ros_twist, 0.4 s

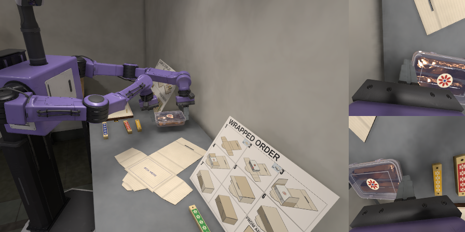R 485 208 65, 21 8 -97, -92 -31 -23, 0. L 664 246 68, 14 -21 -97, -95 -31 -7, 0. Base. Camera 696 -858 647, -8 88 -46, 99 11 3

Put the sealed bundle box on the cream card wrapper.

right_twist: {linear: {x: 0.000, y: -0.001, z: 0.003}, angular: {x: 0.00, y: 0.00, z: 0.00}}
right_gripper: {position: 0.000}
left_twist: {linear: {x: -0.001, y: 0.001, z: 0.004}, angular: {x: 0.00, y: 0.00, z: 0.00}}
left_gripper: {position: 0.000}
cmd_vel: {linear: {x: 0.000, y: 0.000}, angular: {z: 0.000}}
